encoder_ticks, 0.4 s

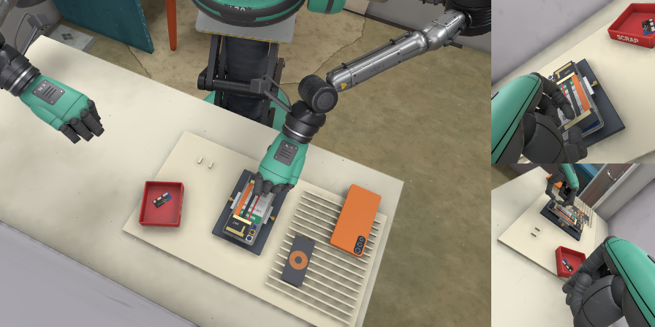R joints 88 64 -57 95 119 -74 -44, 536 -207 129, 5 19 -98, 27 94 20, 0, tips 21 44 80, 18 47 124, 6 44 74, -10 40 67, -23 39 60. L joints 136 56 -124 119 71 -44 60, 547 131 42, 4 -13 -99, -96 26 -8, 3, tips 18 -33 106, 18 -58 107, 6 -44 67, -10 -42 60, -22 -40 54. Torso joints 164. Base. Camera 836 132 720, -43 -6 -90, -18 98 2
3053,2771,1398,3132,3397,1203,1549,0,21,44,80,18,47,124,6,44,74,-10,40,67,-23,39,60,3591,2681,636,3401,2851,1549,2736,3,18,-33,106,18,-58,107,6,-44,67,-10,-42,60,-22,-40,54,164,0,0,2048

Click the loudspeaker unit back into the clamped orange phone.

3053,2771,1398,3132,3397,1203,1549,0,21,44,81,17,48,125,6,44,74,-10,40,67,-22,39,60,3581,2674,634,3394,2857,1551,2724,0,17,-37,107,19,-53,108,6,-44,74,-10,-40,67,-21,-39,59,164,0,0,2048
